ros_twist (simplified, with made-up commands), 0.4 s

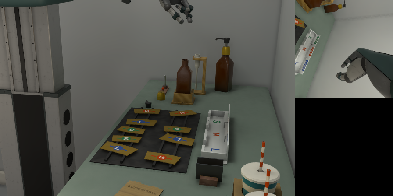R -1 584 398, 45 55 -71, -78 63 -1, 10, tips 15 29 124, 15 65 125, 6 44 75. Base. Camera 1088 696 526, -93 -19 -33, -20 98 0

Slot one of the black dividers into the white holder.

twist: {linear: {x: -0.001, y: 0.000, z: 0.000}, angular: {x: 0.00, y: 0.00, z: 0.00}}
gripper: {position: 0.010}
thumb: {thumb_x: 0.000, thumb_y: 0.000, thumb_z: 0.000}
index: {index_x: 0.000, index_y: 0.000, index_z: 0.000}
middle: {middle_x: 0.000, middle_y: 0.000, middle_z: 0.000}
cmd_vel: {linear: {x: 0.234, y: 0.011}, angular: {z: 0.238}}
